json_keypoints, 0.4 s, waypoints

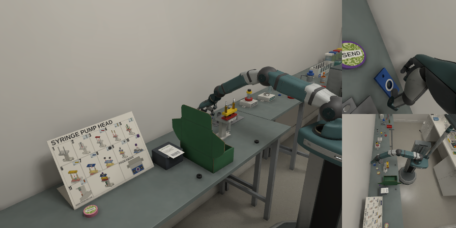R 140 -773 44, -29 -16 -94, 50 -87 -1, 32, tips 15 14 108, 16 79 109, 6 43 74. Base. Camera 1136 545 763, -44 -81 -39, -87 50 -4
{"arm": {"points": [174.5, -754.0, 157.0, 127.2, -750.6, 43.8, 153.0, -795.5, 43.5], "thumb": [15.5, 14.5, 108.3], "index": [15.6, 79.2, 108.5], "middle": [6.4, 43.3, 74.1]}, "base": [0.0, 0.0, 0.000]}

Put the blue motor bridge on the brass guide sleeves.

{"arm": {"points": [160.9, -760.9, 110.9, 113.2, -758.0, -2.1, 138.3, -803.0, -2.1], "thumb": [15.0, 14.7, 107.6], "index": [15.4, 79.3, 108.5], "middle": [6.4, 43.3, 74.2]}, "base": [-0.2, 0.0, 0.000]}
